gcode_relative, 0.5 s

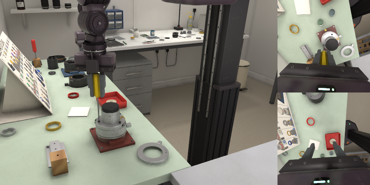R 386 -199 182, 1 0 -100, -100 1 -1, 62. L 444 98 170, 0 0 -100, -88 48 0, 20. Base. Camera 611 774 471, -38 -84 -40, -91 41 1

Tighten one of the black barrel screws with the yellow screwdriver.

T1 G91 G1 X0.1 Y-0.3 Z-0.1
T2 G91 G1 X0.4 Y0.1 Z5.9 A0.0 B-0.1 C-7.3 S0.1
